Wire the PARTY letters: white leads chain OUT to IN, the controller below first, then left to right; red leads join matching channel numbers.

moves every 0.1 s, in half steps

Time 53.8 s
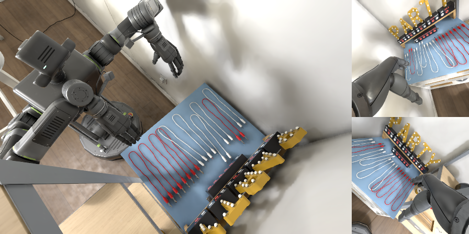C570 R457663296500600500584500446096t515488623i521606624m504606625r487607622l472604602e389628246 L493661363500600500416500554096t515512623i521394624m504394625r487393622l472396602e473652444

R497498499 L497498499
R496494500 L496494500
R494484502e504496500 L494484500e505498496
R494472502499500498500e503488501 L494470500499500498500e507490495
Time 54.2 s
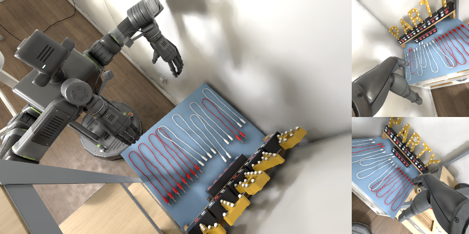C570 R457661296500600500584500446096t515488623i521606624m504606625r487607622l472604602e389627246 L493660363500600500416500554096t515512623i521394624m504394625r487393622l472396602e473652444

R494462502e502476504 L494460502e505478496
R494454500e498468505 L494454502e501466497
R496446500e494460507 L496446500e500458496
R497442499e493458509 L497442499e499456492
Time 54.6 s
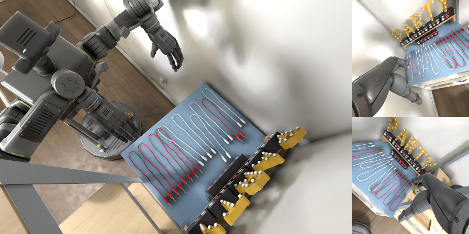C570 R456653296500600500584500446096t515488623i521606624m504606625r487607622l472604602e389621247 L492651363500600500416501554096t515512623i521394624m504394625r487393622l472396602e474645443

R497448499e493462509 L497448499e500460494
R497458499499500498500e494466507 L497456499e498466496
R497458499e493464505 L497458499499500498500e497466497
R497456499e494460507 L497454499e496462500
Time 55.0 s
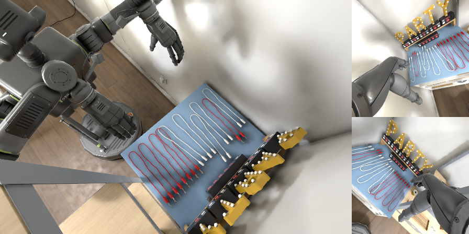C570 R457642296501600499584499446096t515488623i521606624m504606625r487607622l472604602e387613249 L493640363501600499416501554096t515512623i521394624m504394625r487393622l472396602e474637442

R497454499500500500500e492458507 L497452499e496458500
R497456499e494460507 L497456499e496458500
R497456499e494460507 L497458499e497460497
R499456498e494460507 L499454498e498460496
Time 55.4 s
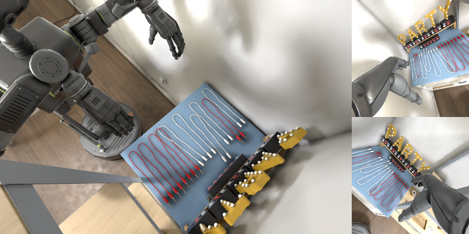C570 R457634296501600499584499446096t515488623i521606624m504606625r487607622l472604602e386604250 L493632363501600499416501554096t515512623i521394624m504394625r487393622l472396602e473629441

R499458498e494460507 L499456498e497460497
R497460499e495462504 L497460499500500500500e497462497
R497456499e495460504 L497456499e498462496
R497454499e496458506 L497452499e500460494
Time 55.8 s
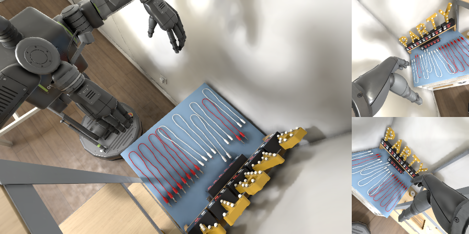C570 R457624296501600499584499446096t515488623i521606624m504606625r487607622l472604602e385596251 L493622363501600499416501554096t515512623i521394624m504394625r487393622l472396602e472621441

R498456496e496460506 L497454497e500462494
R498462496e497464503 L497462497e500466496
R499458498501500502500e499462503 L499458498e500466496
R497456499e500460504 L499456498501500502500e502464495
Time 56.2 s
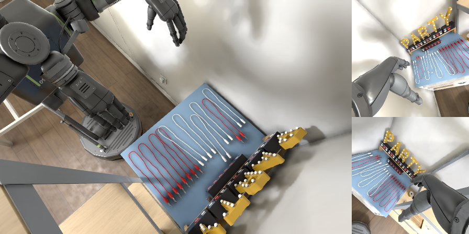C570 R457616296500600500584500446096t515488623i521606624m504606625r487607622l472604602e384588252 L493614363500600499416501554096t515512623i521394624m504394625r487393622l472396602e472614440

R497458499e499462503 L499456498e501464493
R497460499e499464503 L497460499e503468492
R497464499e500466500 L497464499e503474492
R497470499e501470497 L497470499e503476497
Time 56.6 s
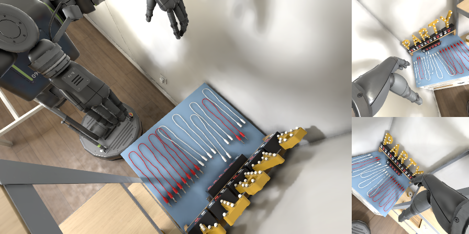C570 R457608296500600500584500446096t515488623i521606624m504606625r487607622l472604602e384581253 L493606363500600500416500554096t515512623i521394624m504394625r487393622l472396602e473607438

R497482499e503482497 L497482499e504488494
L497492499e504500494
R497498499
hold
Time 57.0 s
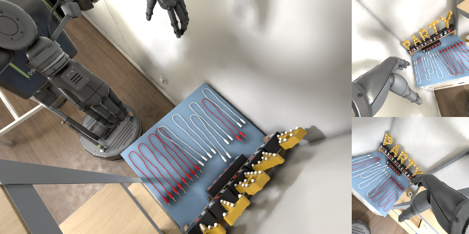C570 R458608296500600500584500446096t515488623i521606624m504606625r487607622l472604602e384579252 L493606363500600500416500554096t515512623i521394624m504394625r487393622l472396602e473606437

hold
hold
hold
R497498499502500499500
R499502503504498500500
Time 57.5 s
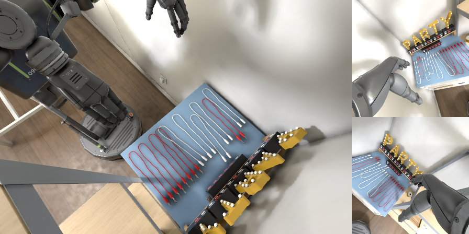C570 R457607296500600500584500446096t515488623i521606624m504606625r487607622l472604602e384579252 L493605363500600500416500554096t515512623i521394624m504394625r487393622l472396602e473606437

R502510510509496501500
R505516517513494501500
R506522526520492502500e506518493
R509528533527492502500e508524493
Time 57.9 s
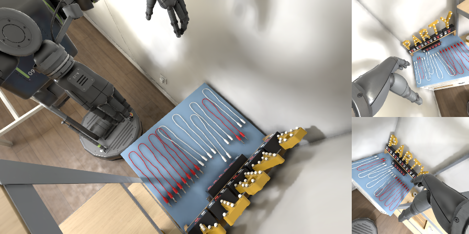C570 R459611300498600509586506450096t515488623i521606624m504606625r487607622l472604602e386582251 L493605363500600500416500554096t515512623i521394624m504394625r487393622l472396602e473606437

R510534541533490502500e509532490
R511536547540490503500e510540487
R511536554546490503500e509544485
R512532560553490502500e512550487
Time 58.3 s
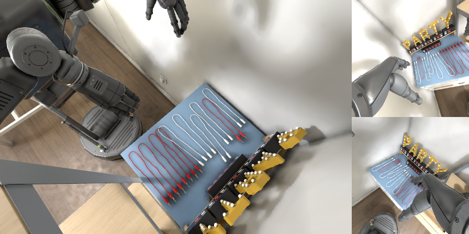C570 R462618311495593536589521459096t515488623i521606624m504606625r487607622l472604602e388589249 L493605363500600500416500554096t515512623i521394624m504394625r487393622l472396602e474606437

R510528567558492504500e512558487
R511520573567496505500e513562488
R511510573574500507500e510572487
R510498572579506509500e509576490
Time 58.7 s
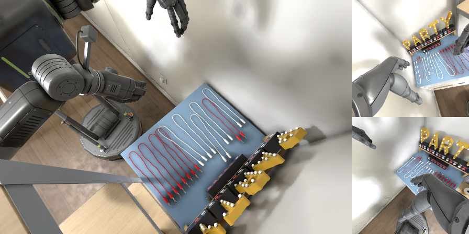C570 R464622327490568572589539476096t515488623i521606624m504606625r487607622l472604602e390602246 L493605363500600500416500554096t515512623i521394624m504394625r487393622l472396602e473606437

R509486570588510514500e505584491
R507470566594516520500e505588496
R507456555603520529500e503598501
R508444542612524543500e500604506
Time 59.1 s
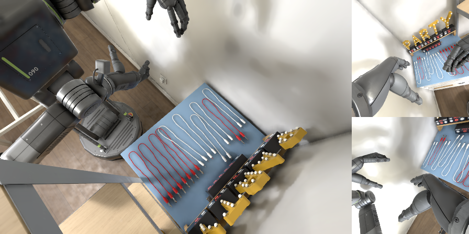C570 R467615341494508599581559500096t515488623i521606624m504606625r487607622l472604602e391620245 L493605363500600500416500554096t515512623i521394624m504394625r487393622l472396602e474606437

R509434522621524554500
R510434498629520566500
R511438474632514574500e486610525
R512452450633506577500e483610533
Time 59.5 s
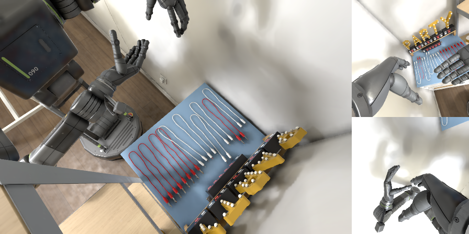C570 R471601342518439577558570543096t515488623i521606624m504606625r487607622l472604602e389641248 L493605363500600500416500554096t515512623i521394624m504394625r487393622l472396602e473606437

R513474430633500577500e476608538
R517498413636494579500
R515522403639492575500e465602547
R513550400639490571500e458598552
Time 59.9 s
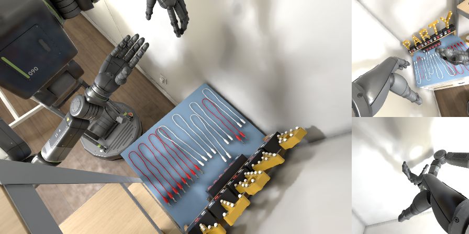C570 R476597324562421503527525593096t515488623i521606624m504606625r487607622l472604602e383661256 L493605363500600500416500554096t515512623i521394624m504394625r487393622l472396602e474606437

R505576401641490566500e454594556
R497600404642492561500e446588559
R486618413639496556500e442580560
R473632424641502550500e438574564
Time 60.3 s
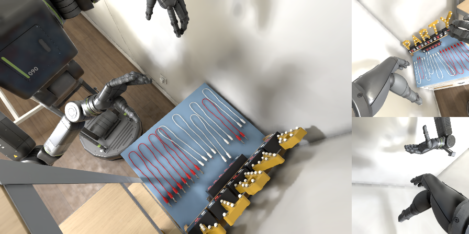C570 R478620300589493455531437571096t515488623i521606624m504606625r487607622l472604602e373679267 L493605363500600500416500554096t515512623i521394624m504394625r487393622l472396602e474606437

R460640439638508547500e434566566
R448646452635514544500e432560567
R436646464629520540500e430552565
R425648475624526538500e426544567
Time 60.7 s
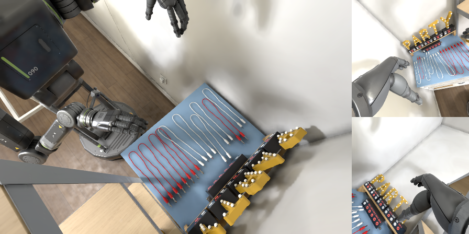C570 R468653290577559474559419492096t515488623i521606624m504606625r487607622l472604602e358691279 L493605363500600500416500554096t515512623i521394624m504394625r487393622l472396602e474606437

R416638489615530537500e427534564
R409632498608536538500e428528562
R405618506597538536500e433520558
R402604514586540536500e436514554
